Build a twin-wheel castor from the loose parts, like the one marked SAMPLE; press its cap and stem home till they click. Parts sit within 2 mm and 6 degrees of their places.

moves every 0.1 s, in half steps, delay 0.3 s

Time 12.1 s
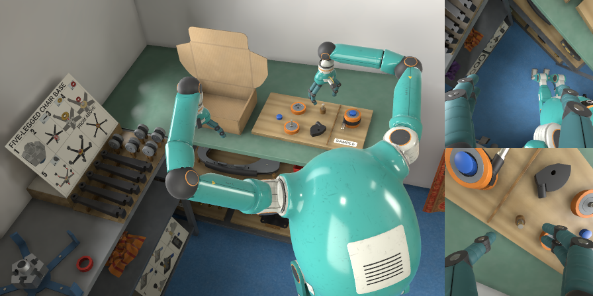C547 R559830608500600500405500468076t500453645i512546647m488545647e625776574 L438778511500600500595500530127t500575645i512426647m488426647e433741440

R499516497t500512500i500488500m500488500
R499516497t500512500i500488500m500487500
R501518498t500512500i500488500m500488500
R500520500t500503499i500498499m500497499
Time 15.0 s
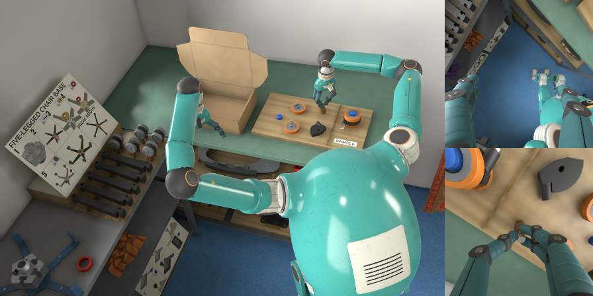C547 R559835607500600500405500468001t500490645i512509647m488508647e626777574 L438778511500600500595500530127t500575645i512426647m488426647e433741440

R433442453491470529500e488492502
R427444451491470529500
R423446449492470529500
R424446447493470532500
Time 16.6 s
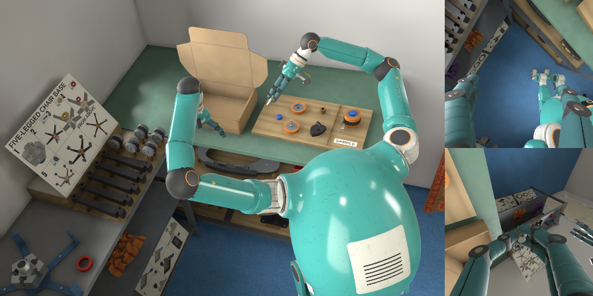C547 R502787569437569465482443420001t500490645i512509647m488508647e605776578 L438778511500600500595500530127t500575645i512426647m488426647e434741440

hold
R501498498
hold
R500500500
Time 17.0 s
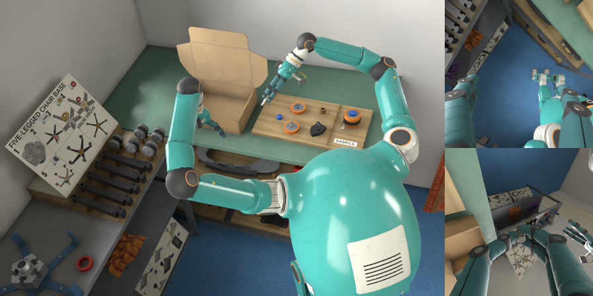C547 R500785567436568463484442420001t500490645i512509647m488508647e603776578 L438778511500600500595500530127t500575645i512426647m488426647e434741440

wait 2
B500500499
B500500494
B500500484
B500500473
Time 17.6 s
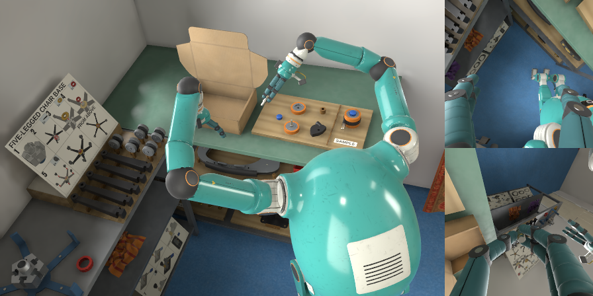C547 R500785567436568463484442420001t500490645i512509647m488508647e603776578 L438778511500600500595500530127t500575645i512426647m488426647e434741440

B500500462
B500500452
B500500443
B500500436
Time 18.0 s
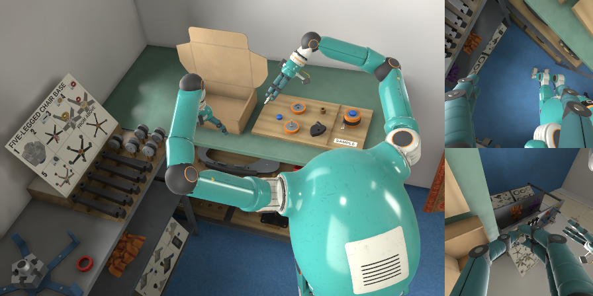C547 R505785569435568466480442421001t500490645i512509647m488508647e609776576 L441778516500600500597500526127t500575645i512426647m488426647e433741445

B500500430
B500500426
B500500423
B500500422
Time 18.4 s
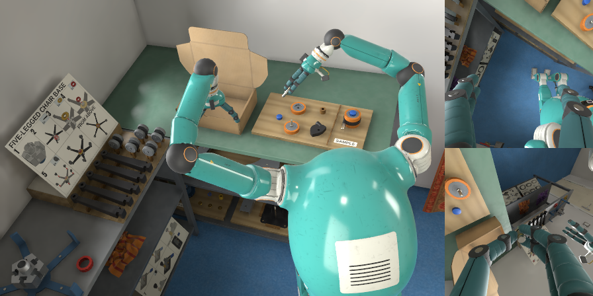C547 R527785577429568480465442426001t500490645i512509647m488508647e633776560 L454778537500600500600500507127t500575645i512426647m488426647e433741472

B500500422
B500500426
B500500431
B500500436
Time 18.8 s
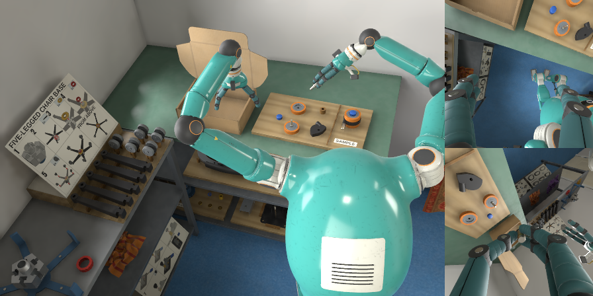C547 R556785579427568497449442436001t500490645i512509647m488508647e655776539 L475778558499600500599501483127t500575645i512426647m488426647e440741500

B500500443
B500500452
B500500462
B500500473
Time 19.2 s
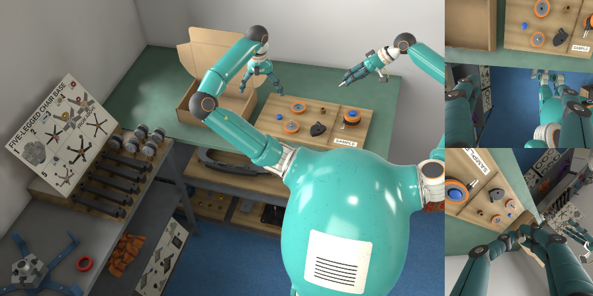C547 R580785576428568512437442448001t500490645i512509647m488508647e669776517 L498778572499600500593501463127t500575645i512426647m488426647e450741521

B500500484
hold
hold
L506510500500486500500t500498500i500502500m500502500e499504508 B500500500
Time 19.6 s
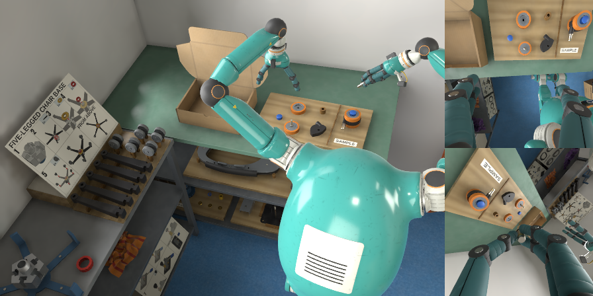C547 R593785573429568519432442455001t500490645i512509647m488508647e674776506 L510778577499600500589501454127t500575645i512426647m488426647e456741530

L514522502500470500500t500490500i500510500m500510500e499506513
L523534503500454500500t500488500i500512500m500512500e502506516
L527540502500442500500t500489500i500511500m500511500e507504516
L530542501500436500500t500492500i500511500m500511500e508504518
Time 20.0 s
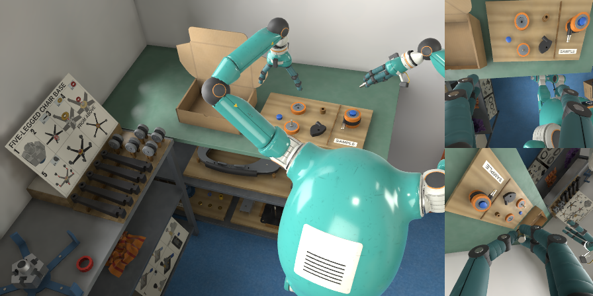C547 R593785572429568520432442455001t500490645i512509647m488508647e674776506 L511779577500600500592500460127t500574646i512428647m488428647e456742532

L532544502500436500500t500494500i500511500m500511500e506506522
L532546502500436500500t500495500i500511500m500511500e509504521
L530544501500436500500t500494500i500511500m500511500e511502520
L530544501501434498500t500493500i500511500m500511500e511502522
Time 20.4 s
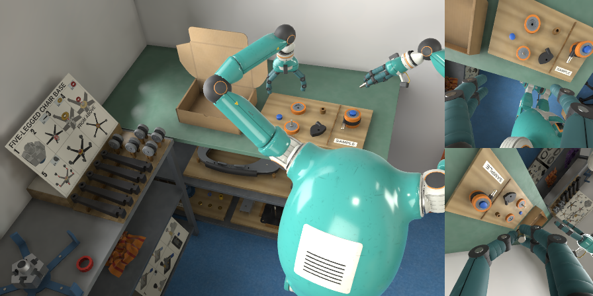C547 R593785572429568520432442455001t500490645i512509647m488508647e674776506 L517788578499600500600501502101t500560646i512443647m488443647e458742536

L532544502501436498500t500492500i500504500m500504500e513500521
L532544502500436500500t500492500i500504500m500504500e518500520
L530544501500436500500t500491500i500504500m500504500e520500521
L532544502501434498500t500502500i500501500m500501500e520496519
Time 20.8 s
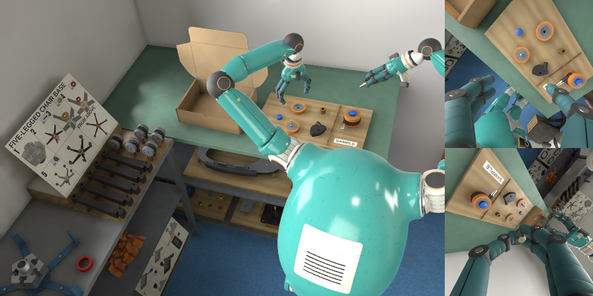C547 R593785572429568520432442455001t500490645i512509647m488508647e674776506 L524798578499600500587500549080t500553646i512456647m488456647e461742541

L532544502501436498500t500496499i500506499m500506499e523498522
L530544501500436500500t500499500i500501500m500501500e524504527
L529544503500436500500t500496500i500501500m500501500e524502525
L532544502501434498500t500498500i500501500m500501500e526504526
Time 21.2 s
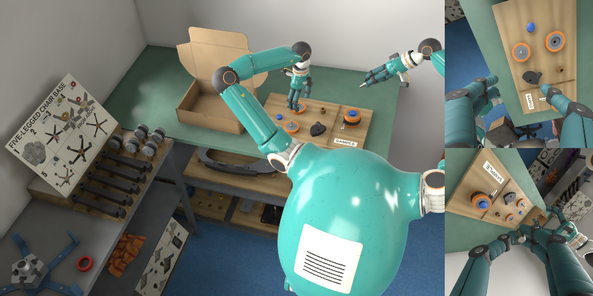C547 R593785572429568520432442455001t500490645i512509647m488508647e674776506 L531808579500600500554500584072t500547646i512458647m488458647e466741545

L532544502501436498500t500489499i500508499m500508499e525510530
L530546501500436500500t500498500i500499500m500499500e527508528
L527546502500434500500i500498500m500498500e528508527
L528544501501434498500t500503500e525514528
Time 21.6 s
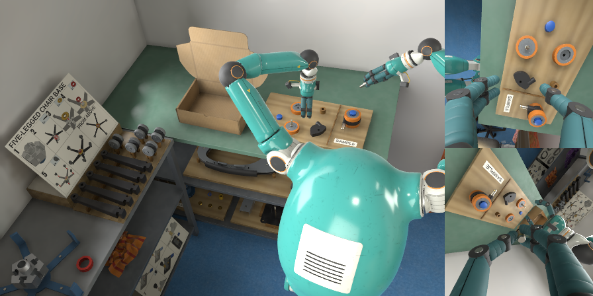C547 R593785572429568520432442455001t500490645i512509647m488508647e674776506 L538818579500600500508500600066t500543646i512461647m488461647e472742551

L527544502501438498500i500498500m500498500e523520529
L523544501500448500500e523520529
L521540502498458499500e525514523
L519532501499476497500e522508515
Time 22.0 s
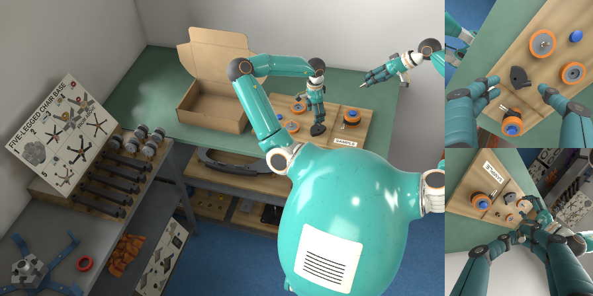C547 R593785572429568520432442455001t500490645i512509647m488508647e674776506 L544828580500600500461500592064t500541646i512461646m488461646e478745557

L513524501501492498500e514508512
L507516499e506510511
L504508500e501510507
L502504501
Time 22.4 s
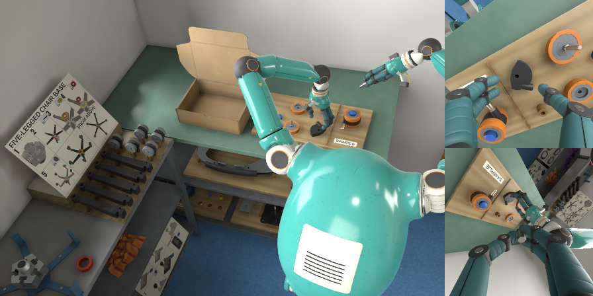C547 R593785572429568520432442455001t500490645i512509647m488508647e674776506 L549836580500600500439500579064t500541645i512460646m488460646e483747562

hold
hold
hold
hold
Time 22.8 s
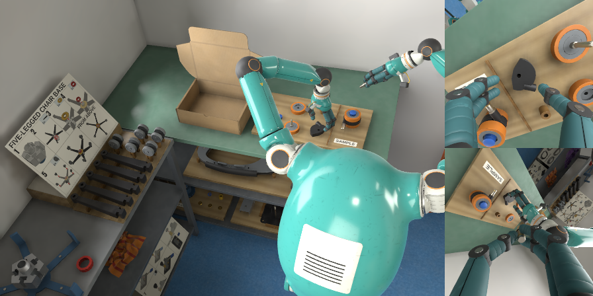C547 R593785572429568520432442455001t500490645i512509647m488508647e674776506 L549837580500600500439500579064t500541645i512460646m488460646e483748562

L494514504
L489528506
L490536504499500502500
L492534503
L497528503e503512510
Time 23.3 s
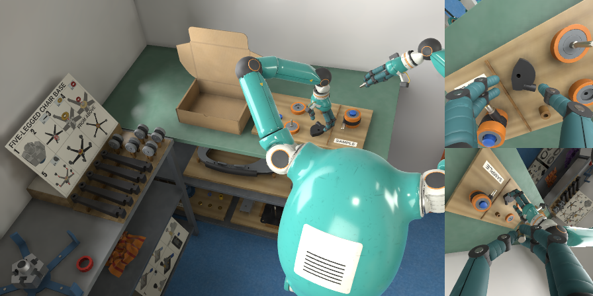C547 R593785572429568520432442455001t500490645i512509647m488508647e674776506 L548839581500600500439500579064t500541645i512460646m488460646e483749563

L498522499e500514511
L500514500
hold
hold
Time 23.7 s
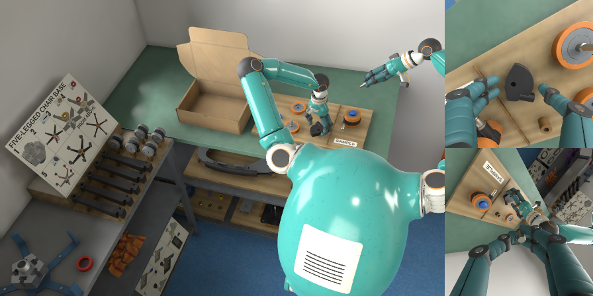C547 R593785572429568520432442455001t500490645i512509647m488508647e674776506 L547846581499600500439500579064t500541645i512460646m488460646e484752565

hold
Lt500496500i500504500m500504500
Lt500495500i500505500m500505500
Lt500495500i500505500m500505500
Lt500495500i500505500m500505500
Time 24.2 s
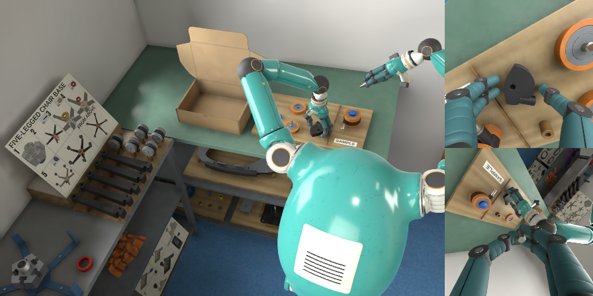C547 R593785572429568520432442455001t500490645i512509647m488508647e674776506 L547848581499600500439500579063t500540645i512461646m488461646e485752565

Lt500495500i500505500m500505500
Lt500495500i500505500m500505500
Lt500495500i500505500m500505500
Lt500495500i500505500m500505500
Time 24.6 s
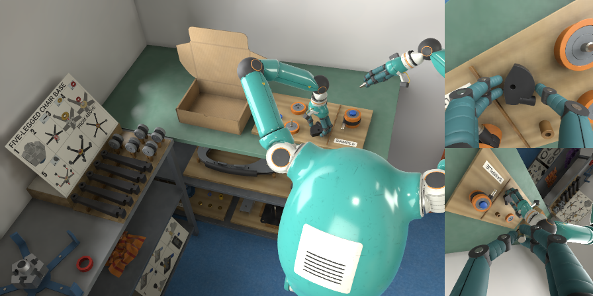C547 R593785572429568520432442455001t500490645i512509647m488508647e674776506 L547847581499600500439500579051t500534646i512467647m488467647e485752565

Lt500501500i500505500m500499500
Lt500495499i500503499m500504499
Lt500485496i500510498m500511498
Lt500475492i500516495m500518495
L500496500t500474491i500519495m500519495
L502478501t500474491i500520494m500521494
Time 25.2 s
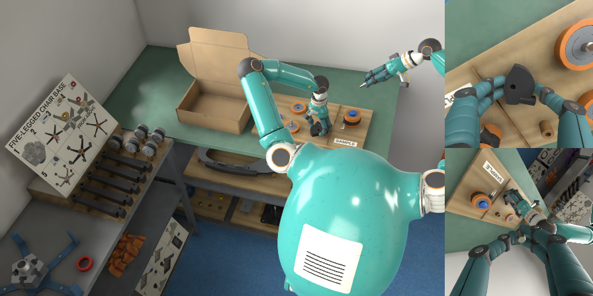C547 R593785572429568520432442455001t500490645i512509647m488508647e674776506 L547847581499600500439500579046t500532646i512471647m488469647e485752565

L504462502499506497500t500475491
L504460502497526490500
L506466500498546484500
L508472501499556482500
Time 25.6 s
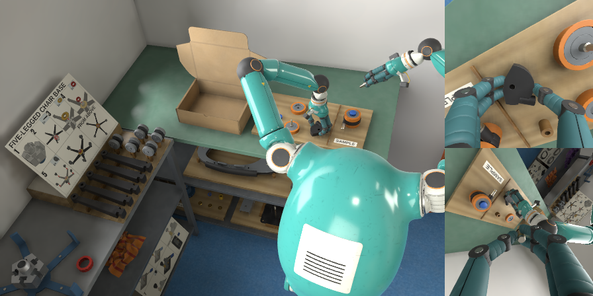C547 R593785572429568520432442455001t500490645i512509647m488508647e674776506 L547844582500600500439500579042t500529645i512471646m488470646e483751564

L510474502499558480500
L511474505500558478500
L514474503503558477500
L514474503505558476500
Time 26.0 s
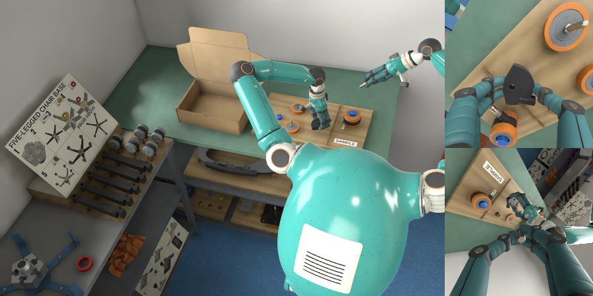C547 R593785572429568520432442455001t500490645i512509647m488508647e674776506 L549837582511599497470506595042t500529645i512471646m488470646e475754563

L514474503507556477500
L514474503510554476500
L516474504512556475500
L516474504514556476500
